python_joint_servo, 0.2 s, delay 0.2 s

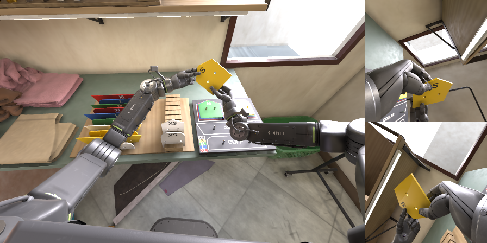R joints 79 42 -117 101 -61 -61 -120, 598 -82 228, 42 85 31, 89 -45 4, 9, tips 12 28 105, 18 52 105, 4 50 106, -11 50 102, -23 53 92. L joints 43 14 -31 71 -63 42 -143, 630 -18 266, -18 -92 36, -92 29 26, 0, tips 12 -35 104, 21 -45 105, 5 -45 105, -9 -36 47, -18 -35 43. Torso joints 717. Base. Head 4 51. Camera 131 5 582, 62 5 -78, 8 -100 0
right.servo_j([1.385, 0.728, -2.040, 1.756, -1.060, -1.064, -2.092])
right.gripper.move(0.009)
right.move_thumb(0.012, 0.028, 0.105)
right.move_index(0.018, 0.052, 0.105)
right.move_middle(0.004, 0.050, 0.106)
right.move_ring(-0.011, 0.050, 0.102)
right.move_little(-0.023, 0.053, 0.092)
left.servo_j([0.756, 0.244, -0.541, 1.235, -1.098, 0.725, -2.489])
left.gripper.move(0.000)
left.move_thumb(0.012, -0.035, 0.104)
left.move_index(0.021, -0.045, 0.105)
left.move_middle(0.005, -0.045, 0.105)
left.move_ring(-0.009, -0.036, 0.047)
left.move_little(-0.018, -0.035, 0.043)
torso.move(0.717)
base.move(0.000, 0.000, 0.000)
head.move(0.076, 0.890)

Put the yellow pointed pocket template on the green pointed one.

right.servo_j([1.385, 0.728, -2.041, 1.756, -1.059, -1.064, -2.094])
right.gripper.move(0.000)
right.move_thumb(0.012, 0.035, 0.105)
right.move_index(0.018, 0.044, 0.105)
right.move_middle(0.004, 0.042, 0.105)
right.move_ring(-0.011, 0.042, 0.103)
right.move_little(-0.023, 0.045, 0.092)
left.servo_j([0.757, 0.244, -0.541, 1.236, -1.098, 0.724, -2.487])
left.move_thumb(0.018, -0.070, 0.081)
left.move_index(0.015, -0.027, 0.096)
left.move_middle(0.003, -0.025, 0.092)
left.move_ring(-0.008, -0.035, 0.047)
head.move(0.078, 0.890)
